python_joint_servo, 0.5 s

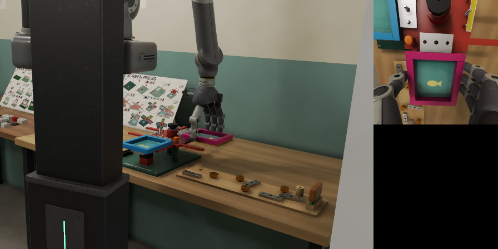R joints 17 49 -5 120 16 14 -29, 461 -163 929, 0 0 -100, 97 -25 0, 125, tips 0 -77 176, 30 70 178, 0 71 178, -30 71 179. Torso joints 974. Base. Camera -848 -532 1267, 92 31 -22, 33 -94 5
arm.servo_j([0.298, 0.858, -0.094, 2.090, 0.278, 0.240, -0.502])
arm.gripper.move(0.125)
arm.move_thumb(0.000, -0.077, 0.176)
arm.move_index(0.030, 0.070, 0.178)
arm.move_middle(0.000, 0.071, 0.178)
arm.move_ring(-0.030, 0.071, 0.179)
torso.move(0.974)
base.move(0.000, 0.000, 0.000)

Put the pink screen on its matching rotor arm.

arm.servo_j([0.307, 0.891, -0.083, 2.076, 0.285, 0.216, -0.499])
arm.gripper.move(0.110)
arm.move_thumb(0.000, -0.060, 0.178)
arm.move_index(0.030, 0.061, 0.179)
arm.move_middle(0.000, 0.061, 0.179)
arm.move_ring(-0.030, 0.063, 0.180)
